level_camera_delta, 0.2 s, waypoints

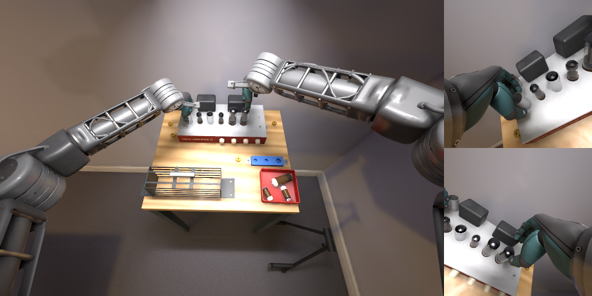R 92 473 481, 0 100 0, 3 0 100, 39, tips 16 20 124, 24 74 126, 6 74 125, -10 40 66. L -139 548 486, 0 100 0, -2 0 -100, 40, tips 15 -19 124, 23 -74 125, 7 -74 125, -10 -40 66. Head 1 59. Camera 649, 0 86 51, 100 0 0

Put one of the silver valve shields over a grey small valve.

R500500500500500500501t500500500i500500500m500501500r500500500 L500500501500500500478t500488500i500511500m500512500r500500500 E499500
